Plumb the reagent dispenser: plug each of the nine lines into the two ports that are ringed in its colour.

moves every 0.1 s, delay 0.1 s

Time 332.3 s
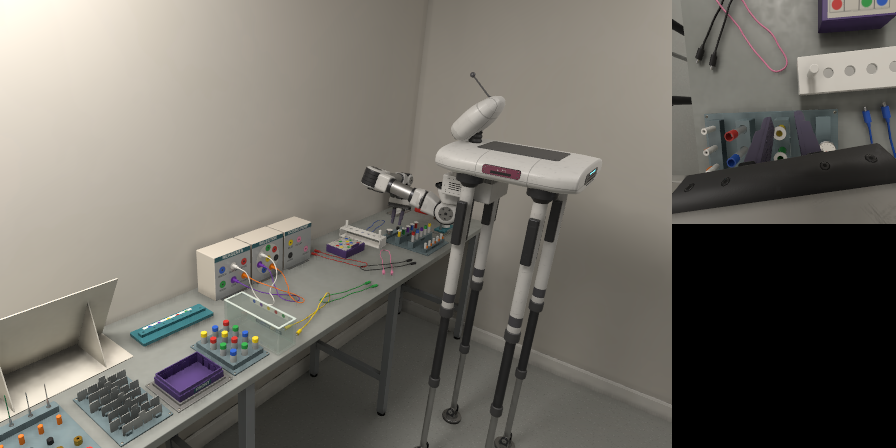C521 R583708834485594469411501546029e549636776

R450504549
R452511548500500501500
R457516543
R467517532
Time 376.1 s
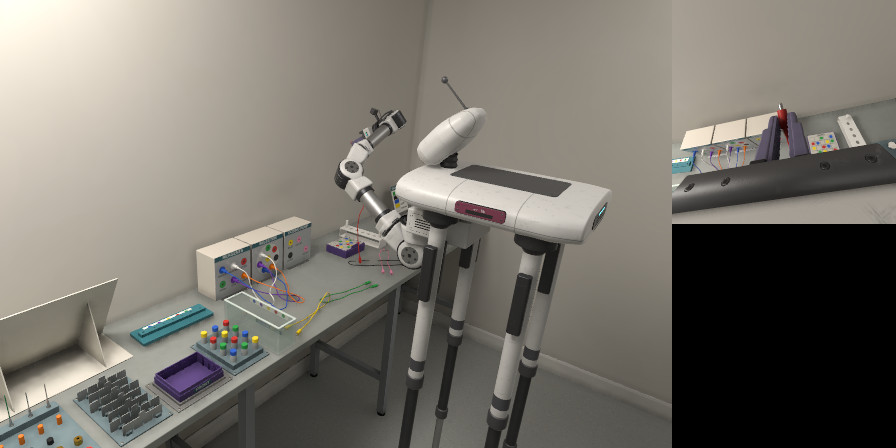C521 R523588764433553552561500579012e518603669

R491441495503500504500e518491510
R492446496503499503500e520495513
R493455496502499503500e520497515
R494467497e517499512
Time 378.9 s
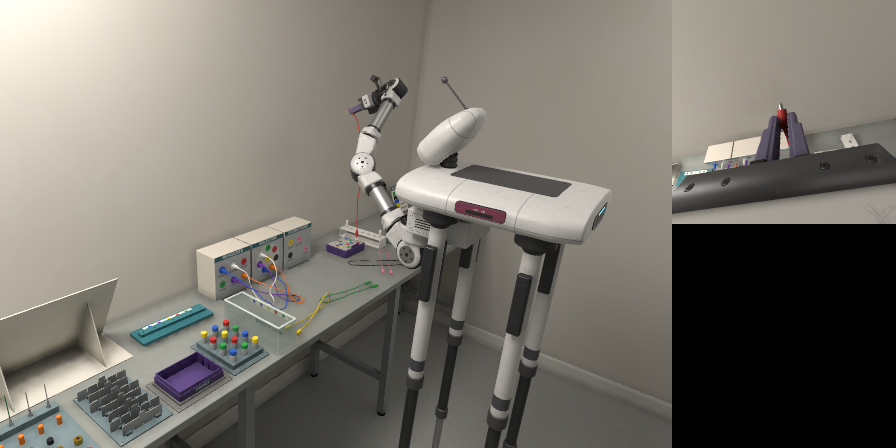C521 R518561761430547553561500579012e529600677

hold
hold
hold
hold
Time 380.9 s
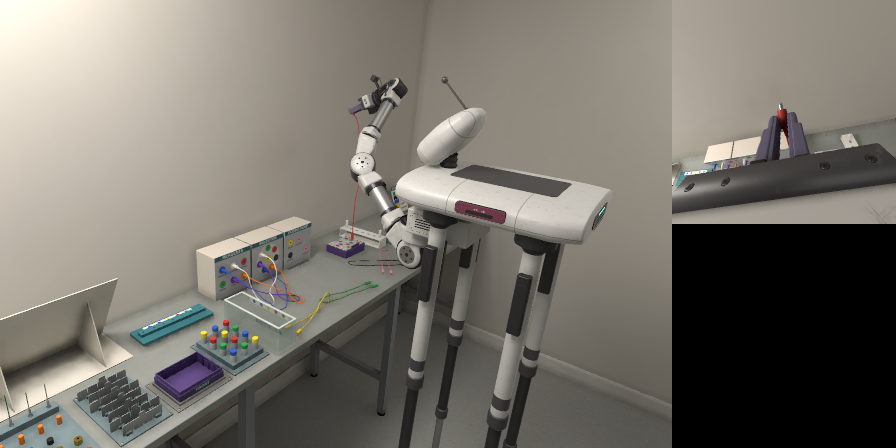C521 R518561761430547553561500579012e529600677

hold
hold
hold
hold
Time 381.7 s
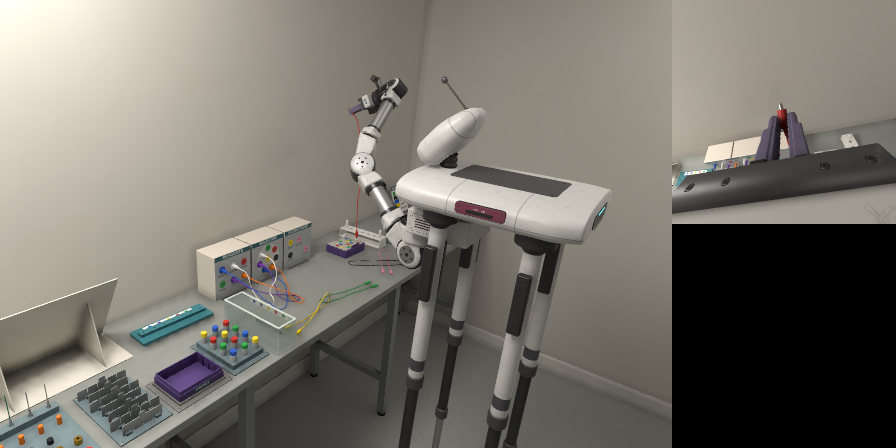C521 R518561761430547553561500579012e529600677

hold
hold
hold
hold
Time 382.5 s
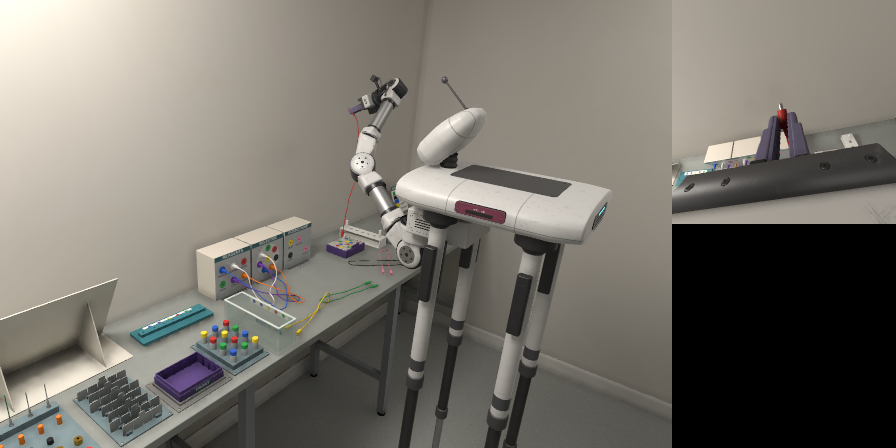C521 R518561761430547553561500579012e529600677

hold
hold
hold
hold
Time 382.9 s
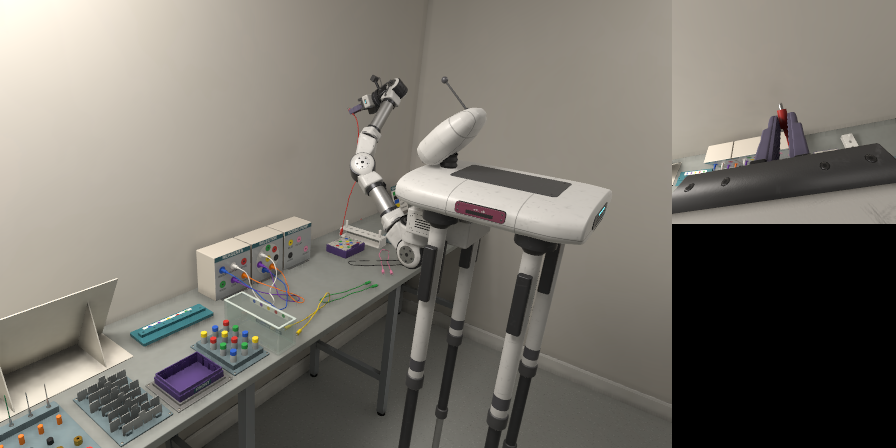C521 R518561761430547553561500579012e529600677

R499500499
R497499498
R494499494
R489499491
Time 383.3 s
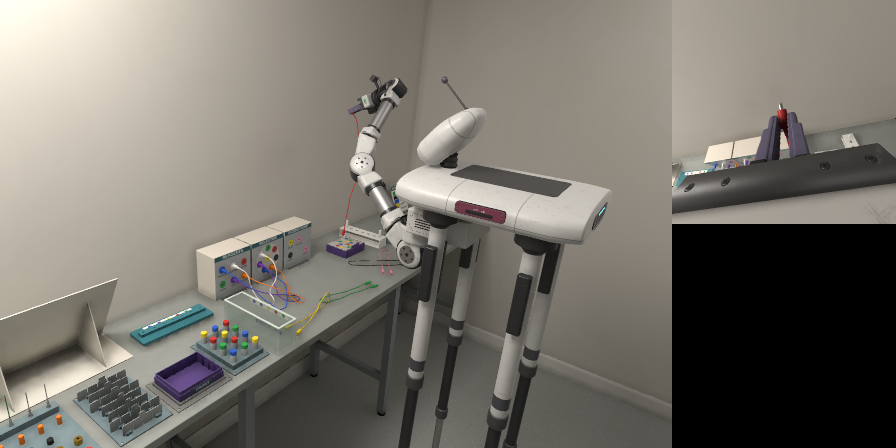C521 R517561759430547553561500579012e528600676

R483498486501503501500
R478496482502506501500
R473493477503511502500e464514479
R470490474504515503500e461519475
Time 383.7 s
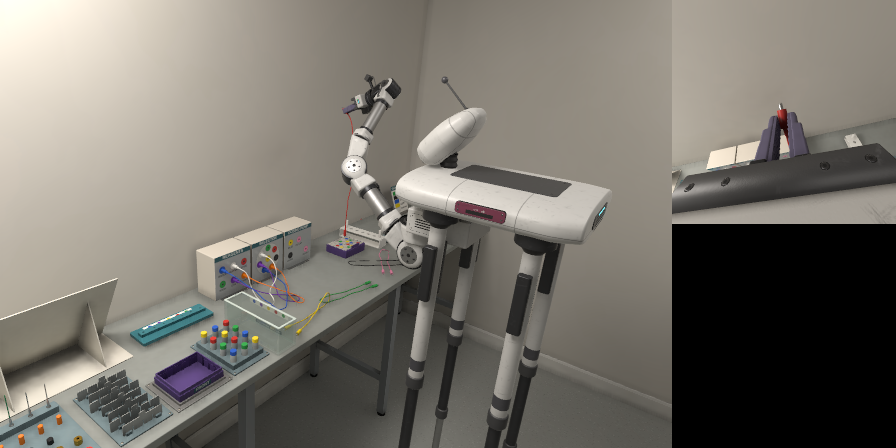C521 R509559752434544560567500574012e518603669

R469490470505517504500e460523472
R468494467505516503500e462525471
R470508466
R472525466500500500500e468523464
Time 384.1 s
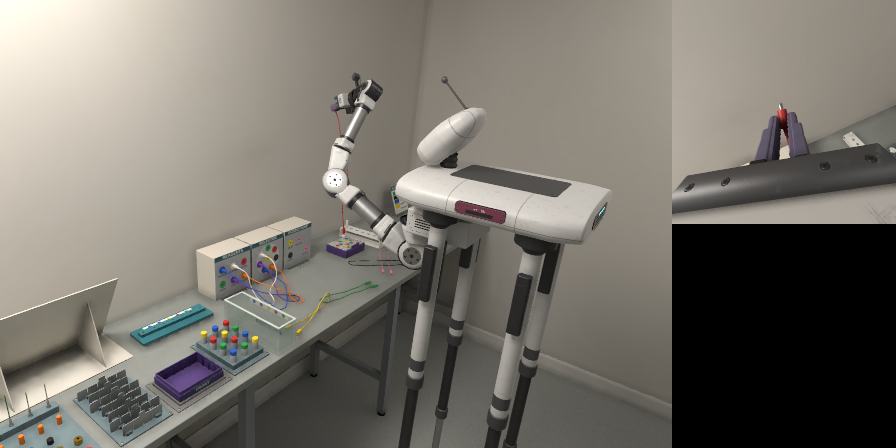C521 R497557738446537575581499559012e503614656

R475544470497491498500e472517457
R477557474494486496500e477511453
R480563482493484494500e484509463
R481562489493485493500e490505469
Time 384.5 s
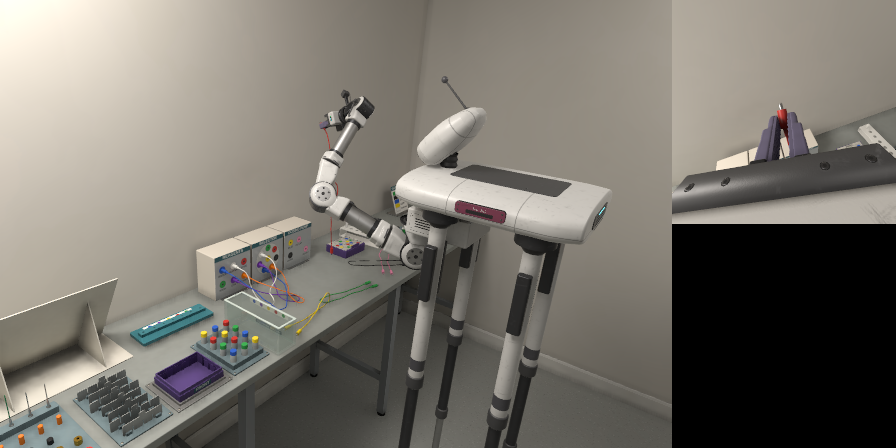C521 R488578727436543563570500572012e494620638

R480558497492489492500e493505480
R478552502490493490500e496502485
R475546508489496488500e498503497
R474543512489498487500e498509506
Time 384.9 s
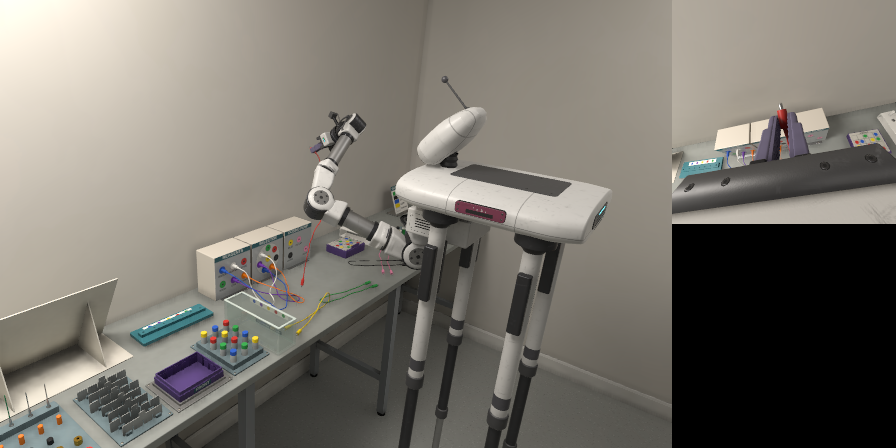C521 R479600727436559549561500580012e492621632

R472544516489500487500e498513515
R471546517490501488500e497517515
R471550515492500491500e495524510
R473555512494500494500e493529504
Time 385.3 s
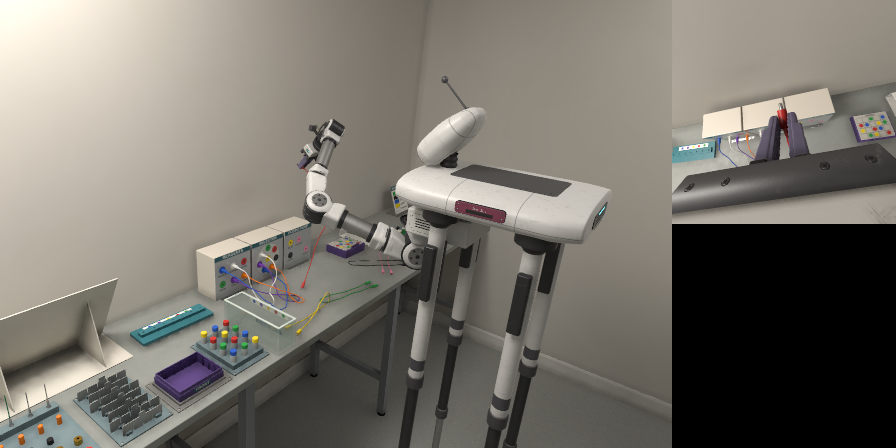C521 R467620733448576540561500580012e490629637

R474561508497500496500e491534497
R476564504498500497500e491536491
R479565499498500498500e491540486
R483562495498500498500e493537487
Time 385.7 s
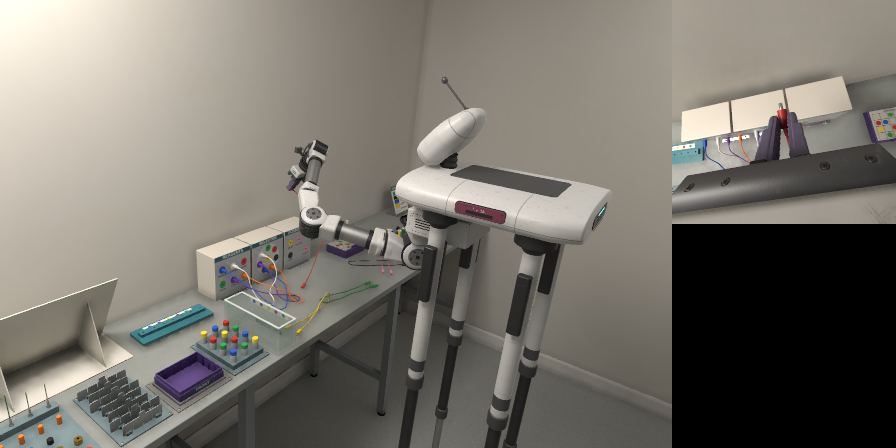C521 R455649734452580536560500580012e487643635

R488556491498500497500e494533484
R492550487497500497500e496529484
R498544484496501496500
R501544481496500495500
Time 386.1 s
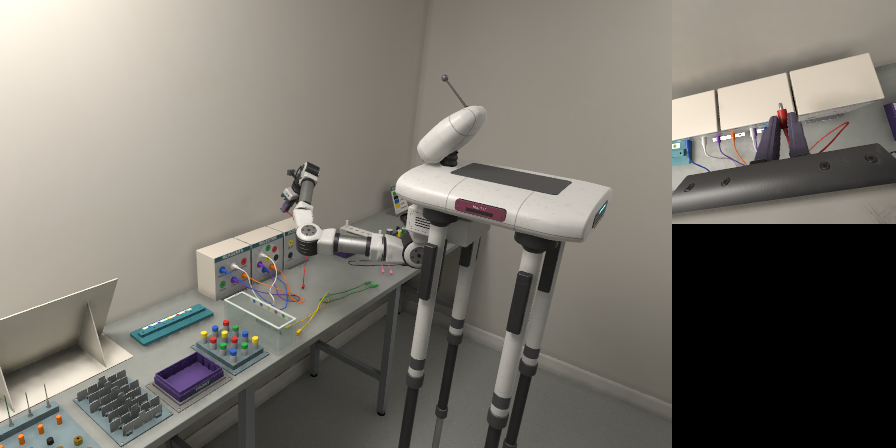C521 R453669728456584533561500579012e485656628

R503538481496500495500
R505540480496500495500
R505540481496500495500e501522485
R502539484496500495500e502523488
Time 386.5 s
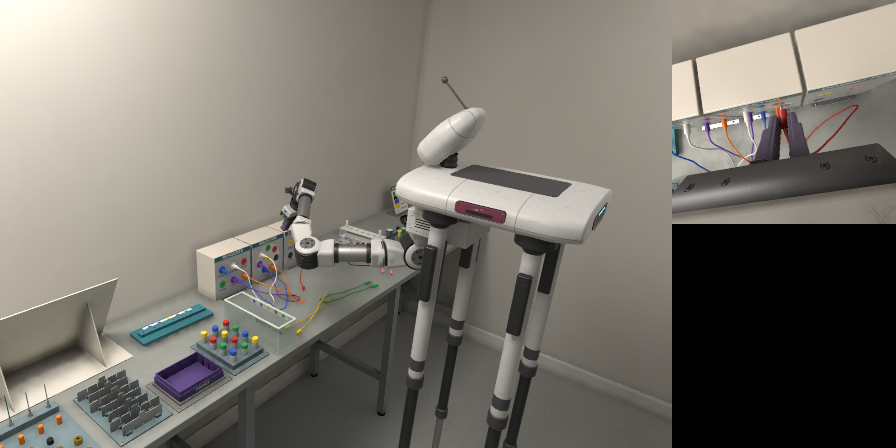C521 R455684721462588529561500580012e485664621

R497537492497500496500e503521494
R492534500498500498500
R490532506
R491529507
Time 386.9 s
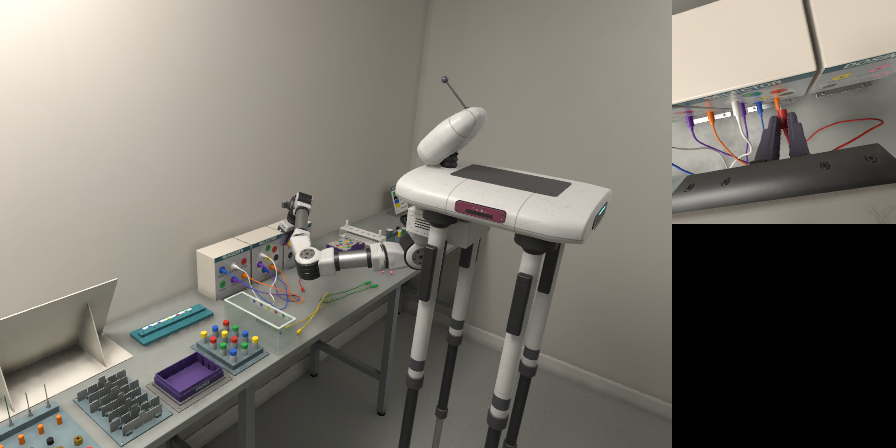C521 R451700721465590527561500580012e487672620

R494522505
R496514503
R499507501
hold
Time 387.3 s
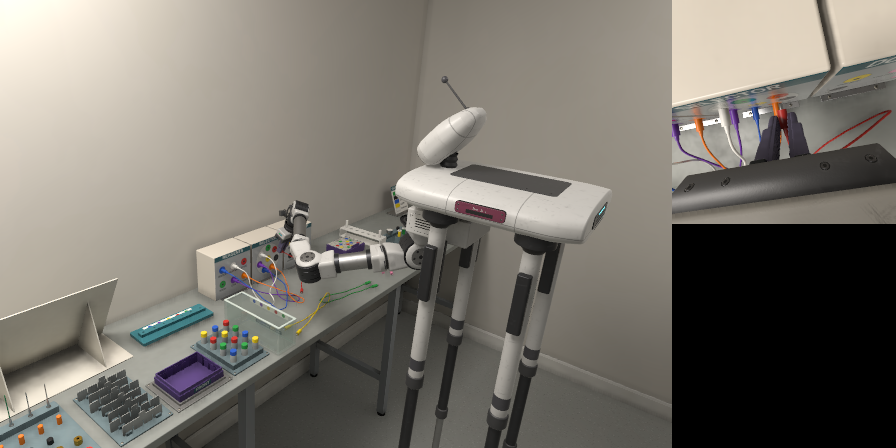C521 R450705722465590527560500580012e487674621

R500500500
hold
hold
hold
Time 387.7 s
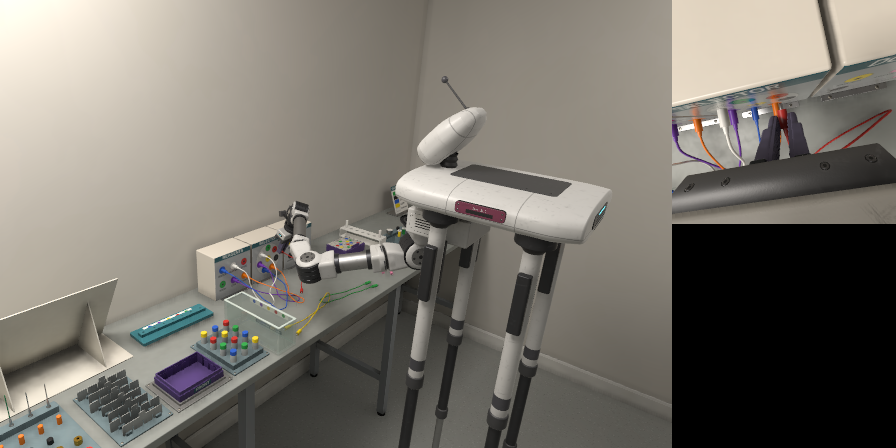C521 R450705722465590527560500580012e487674620

hold
R497500500
R495500501
R495500502
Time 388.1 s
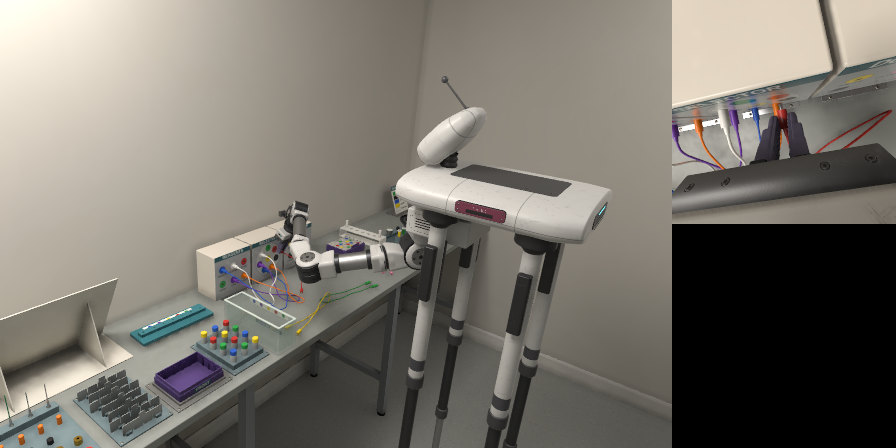C521 R449705722465590527560500580012e487674621

R496500503
R496500503
R495500504
R495500504
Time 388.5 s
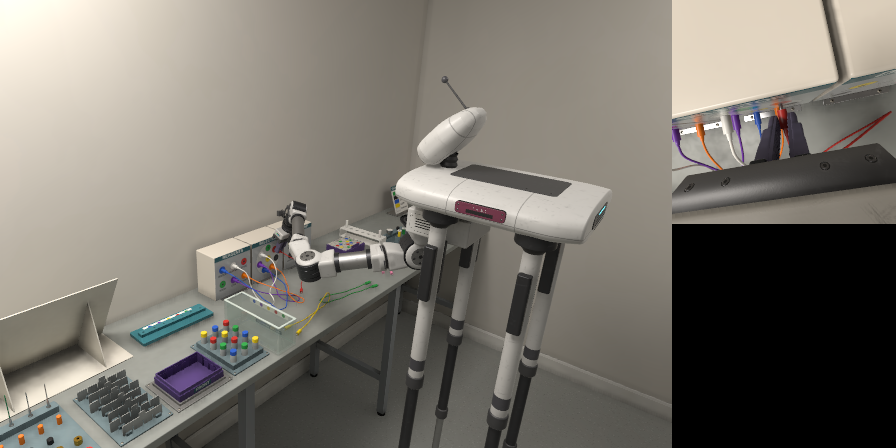C521 R447705723465590527561500580012e487673622

R495500504
R494500504
R493500505
R492500506
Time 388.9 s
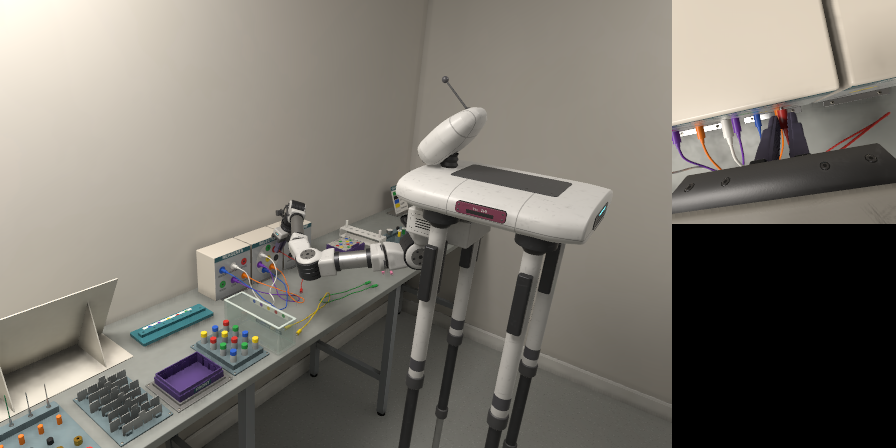C521 R446705724466590526561500580012e487673624

R492500506e501503506
R491500507e501502506
R489501508
R499502500501500501500
